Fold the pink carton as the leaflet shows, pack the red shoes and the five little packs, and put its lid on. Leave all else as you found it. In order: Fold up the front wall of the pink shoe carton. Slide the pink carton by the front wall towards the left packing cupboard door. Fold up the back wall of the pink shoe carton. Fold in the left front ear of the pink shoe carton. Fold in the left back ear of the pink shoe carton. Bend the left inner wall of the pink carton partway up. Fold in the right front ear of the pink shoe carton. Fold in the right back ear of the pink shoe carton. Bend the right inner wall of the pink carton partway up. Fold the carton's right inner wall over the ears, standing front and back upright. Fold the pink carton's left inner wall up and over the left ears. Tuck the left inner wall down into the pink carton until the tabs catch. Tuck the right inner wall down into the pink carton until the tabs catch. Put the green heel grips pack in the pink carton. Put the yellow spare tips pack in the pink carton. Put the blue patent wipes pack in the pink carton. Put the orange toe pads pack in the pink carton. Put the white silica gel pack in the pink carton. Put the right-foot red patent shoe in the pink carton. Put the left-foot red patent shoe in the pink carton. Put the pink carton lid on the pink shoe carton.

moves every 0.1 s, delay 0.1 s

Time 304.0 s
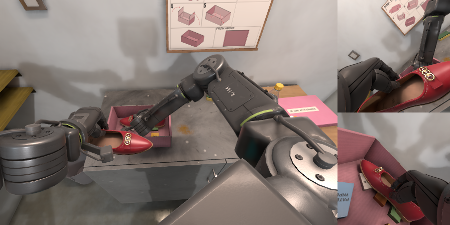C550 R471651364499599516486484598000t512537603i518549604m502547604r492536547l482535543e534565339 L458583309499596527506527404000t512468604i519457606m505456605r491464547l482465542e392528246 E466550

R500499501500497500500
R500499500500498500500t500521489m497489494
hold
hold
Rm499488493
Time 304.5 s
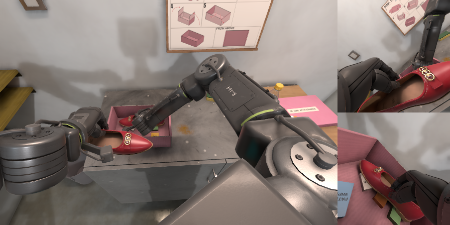C550 R471651364498599516482484597000t512537603i518549604m504547604r492536547l482535543e535564339 L458583309499596527506527404000t512468604i519457606m505456605r491464547l482465542e392528246 E466550

Rt500516493i500491497m500490495
Rt500505498i500497499m501496498
Rt501499500i500501500m502501500
Rt500499500m501501500
Rt500499500i500502500m501502500
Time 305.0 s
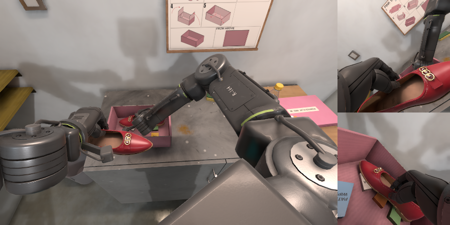C550 R471651364498599516482483597001t512536604i519551605m503548604r492536547l482535543e535564339 L458583309499596527506527404000t512468604i519457606m505456605r491464547l482465542e392528246 E466550

Rt500498500i500502500m500502500
Rt500492500i500506500m500506500r500500501l500499501
Rt500483500i500511501m500510501r500499504l500500502
Ri501509501m501508501r500499503l500499503
Rt500490500m501505500r500499506l501498503
Ri501500500m501502500l501498504
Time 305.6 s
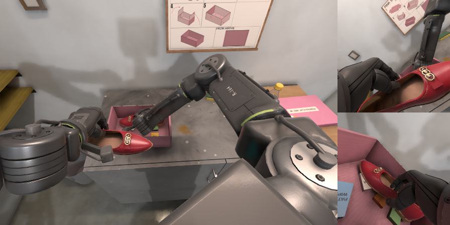C550 R471651364498599516482483597027t512520604i519562605m504558605r492535551l482535545e535564339 L458583309499596527506527404000t512468604i519457606m505456605r491464547l482465542e392528246 E466550

Ri501498500r500499504l500500503
Rl500500502
Rl500500501
Rl500499501
Rl500500501
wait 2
R501498499
R500493499
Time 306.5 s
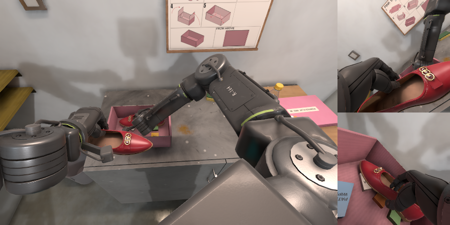C550 R471651364498599516482483597029t512518604i520560605m505560605r492534555l482533550e535564339 L458583309499596527506527404000t512468604i519457606m505456605r491464547l482465542e392528246 E466550

R500484499 L501499499
R500469499e507479504 L501502503
R502454500e511470505 L502507508
R509445505e520465505 L503515518500499500500
R517444513e530464504 L504524529500498500500
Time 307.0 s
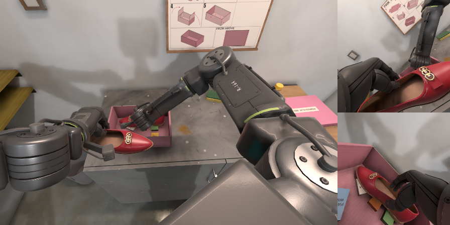C550 R471642365497599517482483597029t512518604i520560605m505560605r492534555l482533550e537560340 L458584310499596527506527404000t512468604i519457606m505456605r491464547l482465542e392528247 E466550

R532455525e541470501 L506534541500497500500
R544469535 L508541550500497500500
R551481540e554494494 L509545556500497500500e525535538
R551490540 L509548558501497501500e528535537
R542494532 L509549558501497501500e534536537
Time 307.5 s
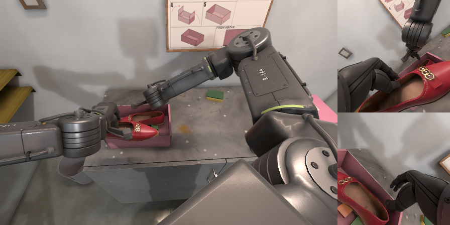C550 R484627375497599516482484597029t512518604i520560605m505560605r492534555l482533550e553549340 L460598328498597526510526404000t512468604i519457606m505456605r491464547l482465542e398537257 E466550

R531497523e520499494 L508550557501497501500e536538533
R518498513e514501496 L507552554501497500500e538541530
L506556549501497500500e538543525
R503498501 L505563537e536548519
L504567525e532550512
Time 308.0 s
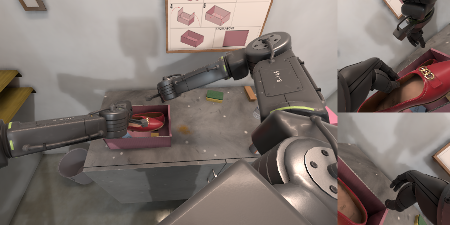C550 R494627383498599516482483597029t512518604i520560605m505560605r492534555l482533550e563549338 L463619349496597526513526404000t512468604i519457606m505456605r491464547l482465542e411552270 E466550

L502568513e525555503
L501564505e520560494
L500553500i496515493m500511494e515556489
L499542498
L499531497
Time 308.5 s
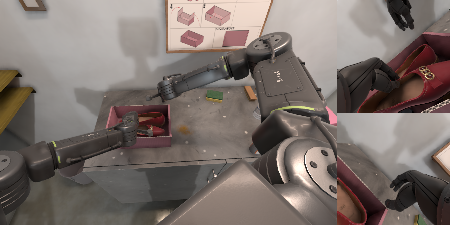C550 R494627383498599516482483597029t512518604i520560605m505560605r492534555l482533550e564550338 L464644354496596526514527405000t513468604i521457606m507456605r491464547l482465542e421573271 E466550

L500522498m497509495e509523494
L500513498
Lm497510494
Lm497512493
hold
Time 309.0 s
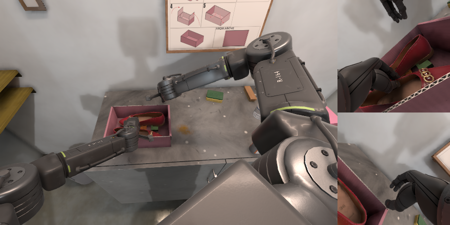C550 R494627383498599516482483597029t512518604i520560605m505560605r492534555l482533550e564550338 L464651354496596527514527405000t513467604i522457606m507454606r491464547l482465542e424582268 E466550

hold
R502493499499498500500 L500500498t503484493i496508497m498507497
R504485501498496500500 Lt501500500i501500500m501500500
R510470503496491500500 Lt500501500i500499500m501499500
R515456505494486500500e534487487 Lt500501500i500499500m501499500
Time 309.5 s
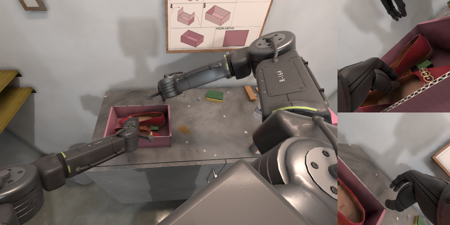C550 R495624384497599515479485597029t512518604i520560605m505560605r492534555l482533550e565549338 L464651354496596527514527405001t513469604i522457606m507453606r491464547l482465542e424582268 E466550

R520443506492482500500 Lt500501500i500496501m500498500
R523435507491479500500 Lt500502499i500496500m500497499
R523433507491478500500 Lt500508499i501487499m500493499r500501503l500501503
R520436507492479500500 L499498499t500513500i499481497m499489499
R515448505493483500500 L499491499t500510501i499483498r500502506l501502505
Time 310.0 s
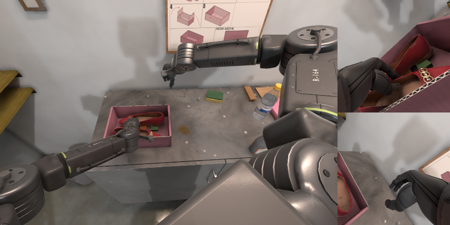C550 R502604386496600503457495590029t512518604i520560605m505560605r492534555l482533550e579543331 L464652354496596526514527405012t513474604i522451607m508448605r491465548l481465544e424582268 E466550

R511462503495487500500 L499481499i498492499m498494500l500501502
L499462498r500500503l501502503
R503488499 L498445497500499500500i500502501r500500502l501501502e480470503
R501495498 L495435494499496499500e477462503
L492435491498493498500i500501500r500500502l500500501e479463502
